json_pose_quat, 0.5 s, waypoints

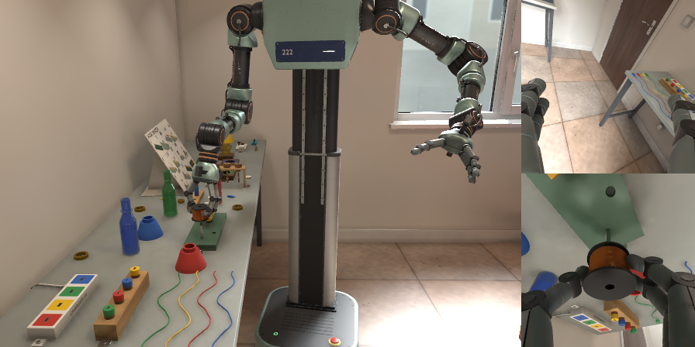R 444 -292 117, 33 -10 -94, 27 96 0, 36, tips 0 -27 145, 12 27 147, -12 27 146. L 468 383 300, 88 -37 -29, -28 -91 32, 126, tips 0 75 145, 12 -74 147, -12 -74 147. Base. Camera 1547 160 577, -93 -22 -28, -22 97 -2
{"right": {"position": [0.444, -0.292, 0.117], "rotation": [0.173, 0.136, 0.975, -0.026], "gripper": 0.036, "thumb": [0.000, -0.027, 0.145], "index": [0.012, 0.027, 0.147], "middle": [-0.012, 0.027, 0.146]}, "left": {"position": [0.468, 0.383, 0.300], "rotation": [0.214, 0.804, -0.026, 0.554], "gripper": 0.126, "thumb": [0.000, 0.075, 0.145], "index": [0.012, -0.074, 0.147], "middle": [-0.012, -0.074, 0.147]}, "base": [0.000, 0.000, 0.000]}

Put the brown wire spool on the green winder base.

{"right": {"position": [0.442, -0.292, 0.110], "rotation": [0.165, 0.137, 0.976, -0.023], "gripper": 0.022, "thumb": [0.000, -0.010, 0.139], "index": [0.012, 0.014, 0.143], "middle": [-0.012, 0.015, 0.143]}, "left": {"position": [0.467, 0.383, 0.300]}}
